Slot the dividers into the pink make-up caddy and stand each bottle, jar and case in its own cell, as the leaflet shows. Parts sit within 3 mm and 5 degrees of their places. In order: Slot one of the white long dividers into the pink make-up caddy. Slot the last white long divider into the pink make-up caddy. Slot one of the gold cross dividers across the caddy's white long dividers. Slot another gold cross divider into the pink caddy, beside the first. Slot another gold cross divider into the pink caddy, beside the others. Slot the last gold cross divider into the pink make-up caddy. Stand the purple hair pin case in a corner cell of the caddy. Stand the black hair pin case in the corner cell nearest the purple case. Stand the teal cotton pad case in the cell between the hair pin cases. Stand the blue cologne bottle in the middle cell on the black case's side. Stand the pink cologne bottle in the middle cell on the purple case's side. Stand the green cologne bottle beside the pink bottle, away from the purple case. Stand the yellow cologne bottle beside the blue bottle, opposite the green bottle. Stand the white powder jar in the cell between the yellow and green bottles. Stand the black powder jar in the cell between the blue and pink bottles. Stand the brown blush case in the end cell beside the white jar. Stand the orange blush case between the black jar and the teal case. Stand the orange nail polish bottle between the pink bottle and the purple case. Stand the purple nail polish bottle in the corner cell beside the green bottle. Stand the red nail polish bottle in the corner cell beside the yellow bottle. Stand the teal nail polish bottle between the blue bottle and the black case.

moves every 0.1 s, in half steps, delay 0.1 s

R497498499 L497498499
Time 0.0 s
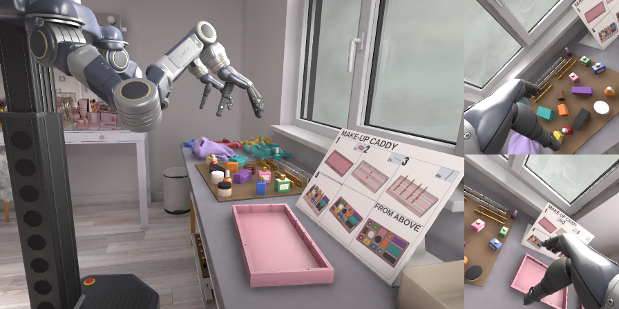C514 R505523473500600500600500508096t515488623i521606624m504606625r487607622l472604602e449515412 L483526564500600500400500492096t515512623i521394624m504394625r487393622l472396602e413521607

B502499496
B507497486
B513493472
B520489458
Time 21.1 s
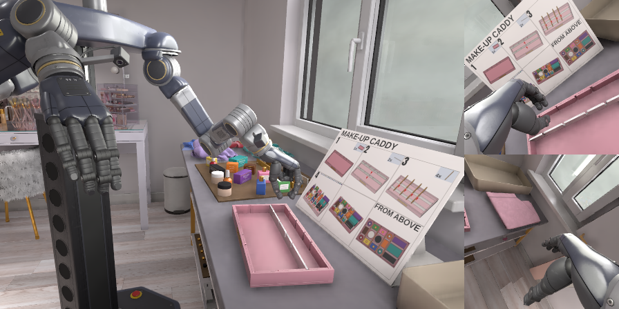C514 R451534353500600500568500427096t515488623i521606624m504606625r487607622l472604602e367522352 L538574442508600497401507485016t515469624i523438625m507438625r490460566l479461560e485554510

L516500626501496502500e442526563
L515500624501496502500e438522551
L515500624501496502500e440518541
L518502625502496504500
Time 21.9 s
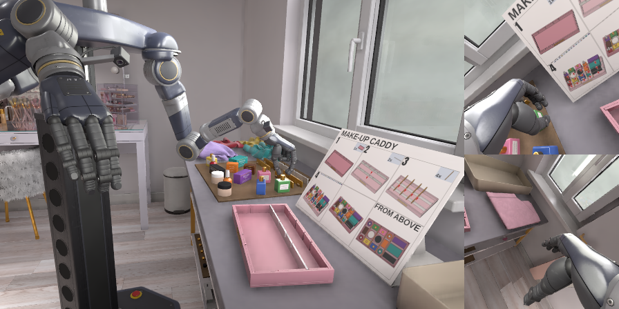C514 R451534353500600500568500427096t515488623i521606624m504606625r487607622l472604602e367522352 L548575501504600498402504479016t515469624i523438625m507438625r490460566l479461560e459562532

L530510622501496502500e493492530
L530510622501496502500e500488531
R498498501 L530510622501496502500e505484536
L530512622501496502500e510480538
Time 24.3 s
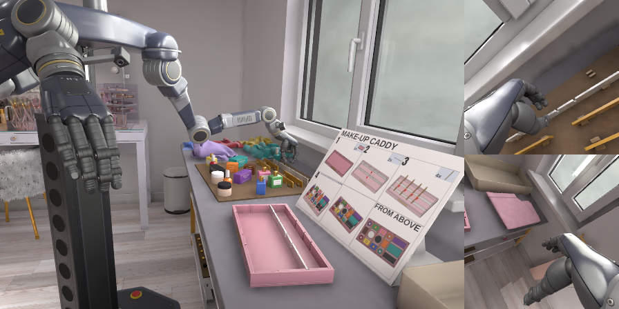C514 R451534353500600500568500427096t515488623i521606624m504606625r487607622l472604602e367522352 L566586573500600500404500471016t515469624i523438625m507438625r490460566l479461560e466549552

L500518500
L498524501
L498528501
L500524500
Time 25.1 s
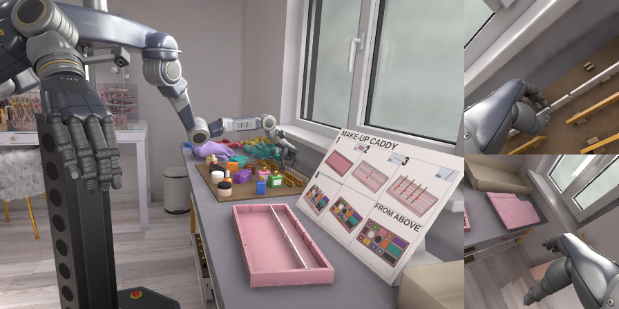C514 R451534353500600500568500427096t515488623i521606624m504606625r487607622l472604602e367522352 L566594573500600500404500471016t515469624i523438625m507438625r490460566l479461560e465551550

hold
Lt500497500i500504500m500504500
Lt500496500i500505500
Li500505500m499505500
Lt500497500i500506500m499505500
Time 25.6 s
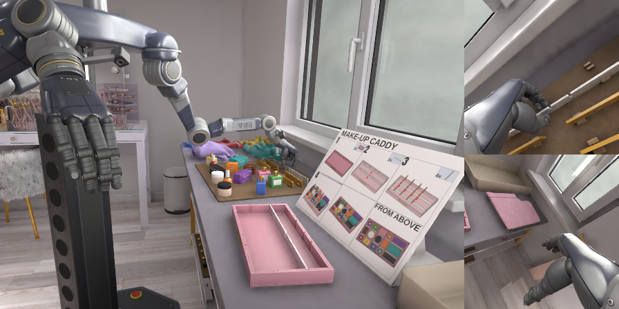C514 R451534353500600500568500427096t515488623i521606624m504606625r487607622l472604602e367522352 L566594573500600500404500471011t515466624i523441626m507441625r490460566l479461560e465551550

Lt500497500i500506500m500505500
Lt500497500i500506499m500505500
Lt500496500i500503499m500504500
Lt501497499i499503499m500501499
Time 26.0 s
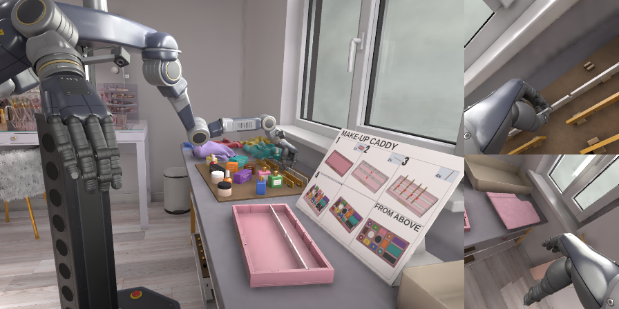C514 R451534353500600500568500427096t515488623i521606624m504606625r487607622l472604602e367522352 L567594573500600500404500471002t515464624i524447626m506446625r490460566l479461560e465551550

Lt501491497i499505498m500502498r500499498l500499498
Lt501488495i498507497m500504497r500500497l501500497
L497496499r500500497l501500497
L497486499t501489496i498508497m499506497r500500497l501500497
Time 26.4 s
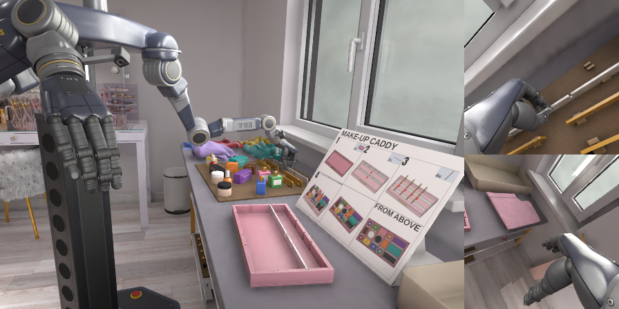C514 R451534353500600500568500427096t515488623i521606624m504606625r487607622l472604602e367522352 L567594573500600500404500471000t515462624i524447626m507447625r490460564l479461558e465551550

L498472501r500500497
L497452499r500500497l500500498e504488516
L495436494m500505498r500500497l500500498
L488430477500502500500
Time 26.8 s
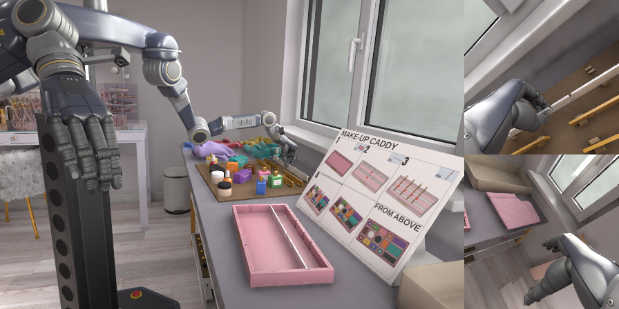C514 R451534353500600500568500427096t515488623i521606624m504606625r487607622l472604602e367522352 L566588573500600500404500471000t515462624i524448625m506447625r490460560l479461555e465550552

L478436455r500499498l500499498
L466454428500502500500
L456472403500504500500e474528475
L449480389500504500500i498507498m499506497r499499499l500499499e470532466
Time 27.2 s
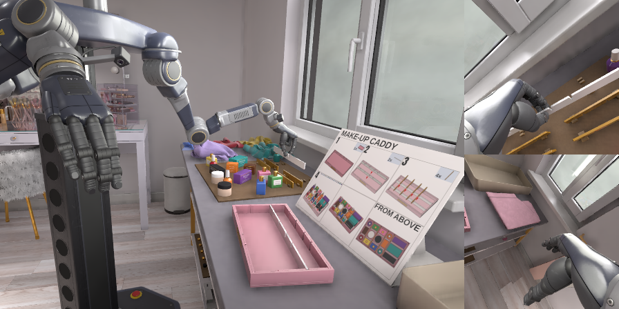C514 R451534353500600500568500427096t515488623i521606624m504606625r487607622l472604602e367522352 L562575563501600500404501473000t515462624i524448625m507447625r490459558l479460552e463551551

L444486385500504500500e471534456
L444488380498506501500e474532453
L443490378498506501500r500499499l500499499e479528454
L444490380500504500500e482524455
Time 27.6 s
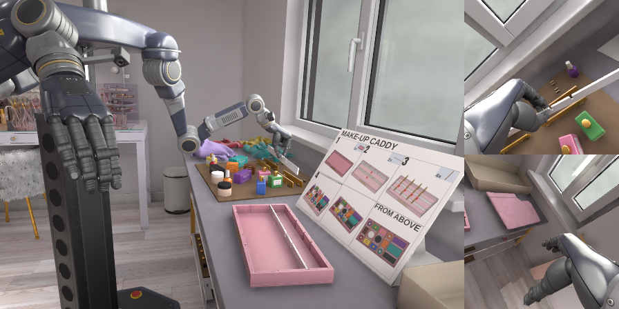C514 R451534353500600500568500427096t515488623i521606624m504606625r487607622l472604602e367522352 L550572538502600500403502476000t515462624i524448626m506447625r490459557l478459551e456559541

L446488379500504500500e487518457
L448490378500506500500e495512462
L451492379e505508470
L457494378498504501500e523502479
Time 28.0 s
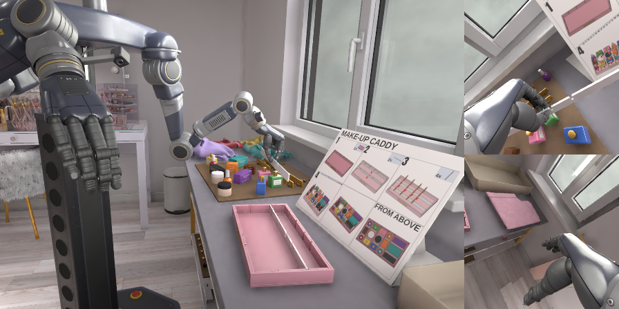C514 R451534353500600500568500427096t515488623i521606624m504606625r487607622l472604602e367522352 L538569511503600501402503479000t515462624i523448626m506447625r490458556l478458551e453563532

L465496377498506501500e542496486
L471498376500506500500e562488485
L475498374499504498500e576482477
L476498373499504498500e582478463
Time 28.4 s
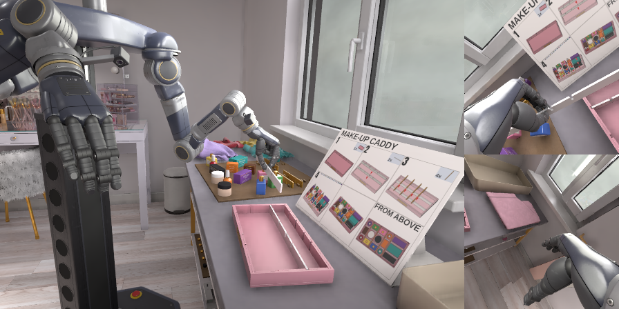C514 R451534353500600500568500427096t515488623i521606624m504606625r487607622l472604602e368522352 L529568479503600501401503483000t515462624i523448626m506447625r490458556l478458551e466562526

L478500372500506500500e582472445
L477500370e575470431
L476498371497504499500e563468421
L476500376499506498500e549468415
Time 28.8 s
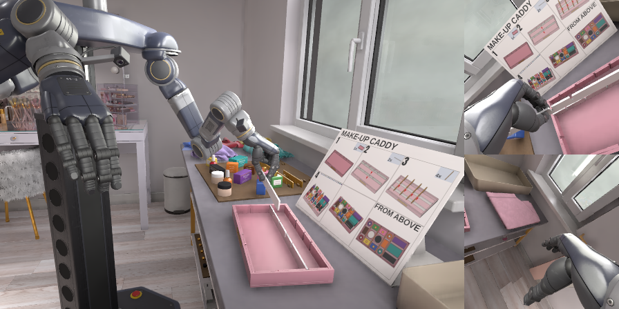C514 R451534353500600500568500427096t515488623i521606624m504606625r487607622l472604602e367522352 L525568454503600501401504485000t515462624i523448626m506447625r490458556l478458551e479557516

L478508386499506498500e534472416
L481524409e515482436
L485538434
L493550463498504501500
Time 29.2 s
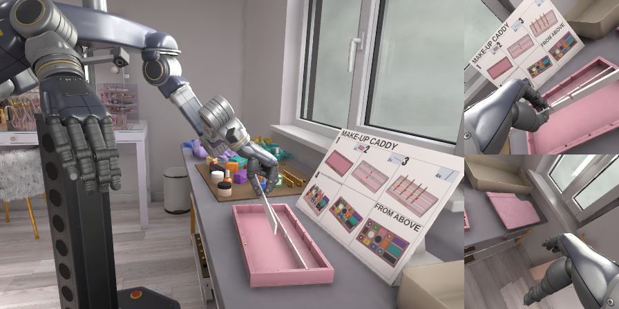C514 R450534352500600500568500427096t515488623i521606624m504606625r487607622l472604602e367522352 L520572427505600501401505488000t515462624i523448626m506447625r490458556l478458551e487550496

L497556486
L497544499
L499528503499500498500
L499514503
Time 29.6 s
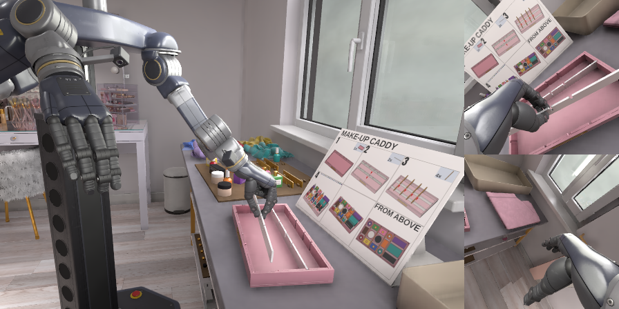C514 R450534353500600500568500427096t515488623i521606624m504606625r487607622l472604602e367522352 L520582423504600501401504490000t515462624i523448626m506447625r490458556l478458551e484552496

hold
L499498503
hold
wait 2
L500498504
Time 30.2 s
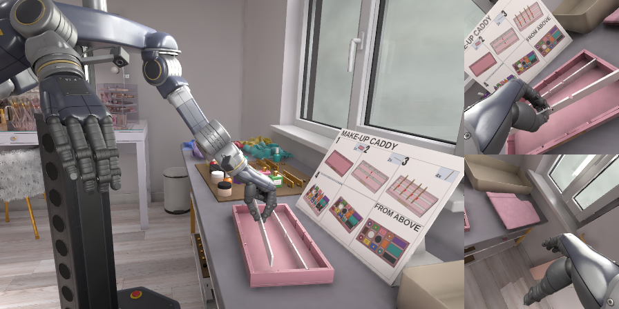C514 R450534353500600500568500427096t515488623i521606624m504606625r487607622l472604602e367522352 L520584423505600501401505490000t515462624i523448626m506447625r490458556l478458551e483553497

hold
hold
hold
L499504503498496496500
L500508504498492492500
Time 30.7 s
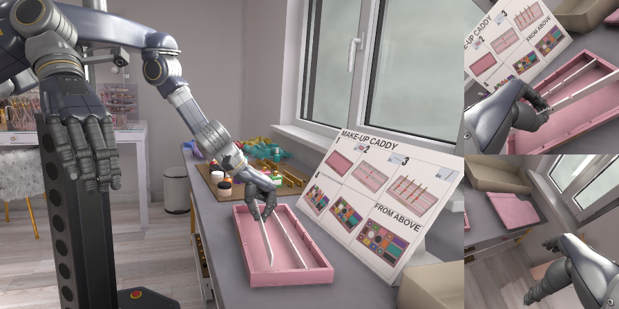C514 R450534353500600500568500427096t515488623i521606624m504606625r487607622l472604602e367522352 L520584424505600501401505490000t515462624i523448626m506447625r490458556l478458551e483553497

L499508503498494492500
L499508503499496494500
L499506503
L499504503499498498500
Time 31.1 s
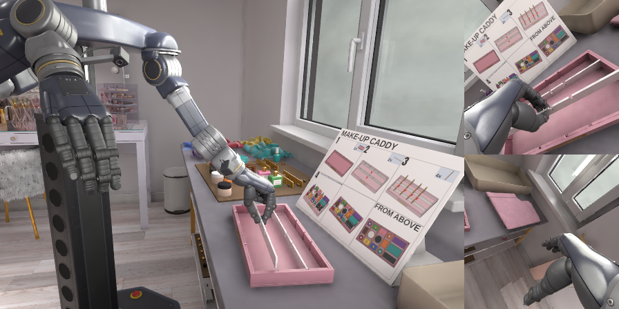C514 R450534352500600500568500427096t515488623i521606624m504606625r487607622l472604602e367522352 L520586424510599500402510485000t515462624i523448626m506447625r490458556l478458551e482554497

L501502502
L501502502
hold
L497502504
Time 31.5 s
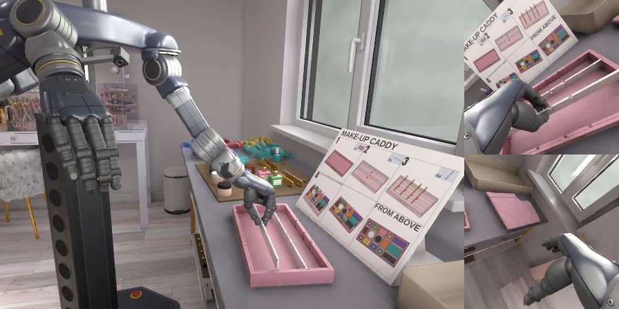C514 R450534353500600500568500427096t515488623i521606624m504606625r487607622l472604602e367522352 L520587424511599500402511484000t515462624i523448626m506447625r490458556l478458551e482554497

L495502503
L496502500
L499502498
L502504499497500499500
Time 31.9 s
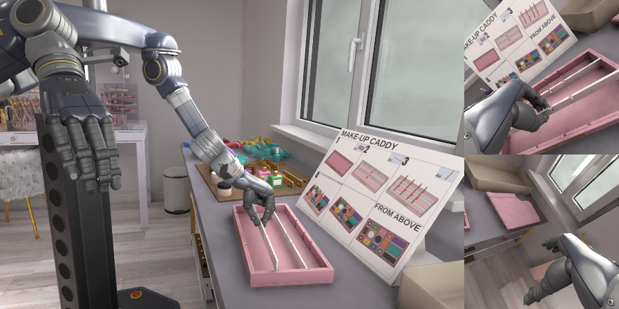C514 R450534353500600500568500427096t515488623i521606624m504606625r487607622l472604602e367522352 L520587424511599500402511484000t515462624i523448626m506447625r490458556l478458551e481555497

L503502501
L504502503
L501502502498500501500
L496502502
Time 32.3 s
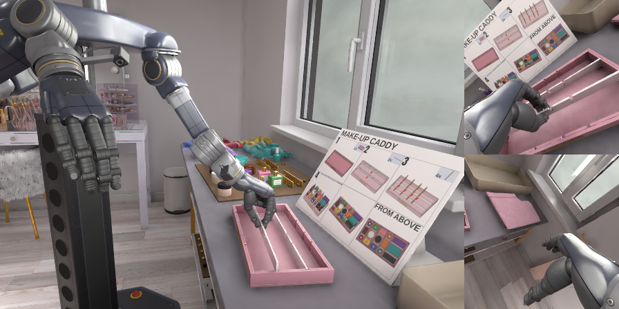C514 R450534353500600500568500427096t515488623i521606624m504606625r487607622l472604602e367522352 L521588423511599499402511484000t514462624i523448626m506447625r490458556l478458551e481555497

L495502503
L495502503
L499504503497500499500
L500506504
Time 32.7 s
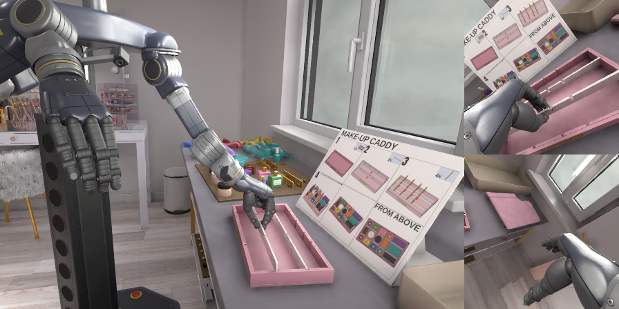C514 R450534352500600500568500427096t515488623i521606624m504606625r487607622l472604602e367522352 L520589423511599498402511484000t514462624i523448626m506447625r490458556l478458551e480555498

hold
hold
hold
L501502502
